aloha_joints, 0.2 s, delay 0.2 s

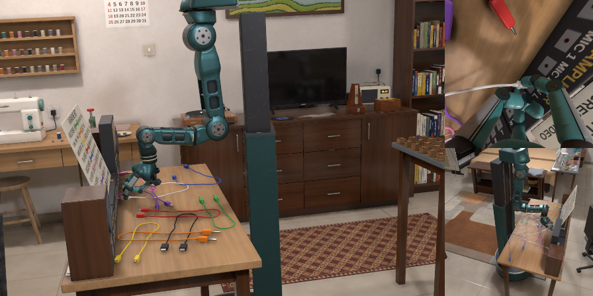R joints -20 -12 110 -1 -100 7, 392 70 38, 59 13 -79, 78 17 61, 21, tips 0 30 107, 11 7 149, -11 6 149. Torso joints 767. Base. Camera -52 1838 628, 5 -97 -23, -100 -4 -5
[-0.346, -0.208, 1.916, -0.022, -1.748, 0.123, 0.14, 0.000, 0.030, 0.107, 0.011, 0.007, 0.149, -0.011, 0.006, 0.149, 0.767, 0.000, 0.000, 0.000]

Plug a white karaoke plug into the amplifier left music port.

[-0.339, -0.158, 1.868, -0.023, -1.750, 0.116, 0.04, 0.000, 0.029, 0.106, -0.006, -0.003, 0.138, 0.007, -0.003, 0.137, 0.767, 0.000, 0.000, 0.000]
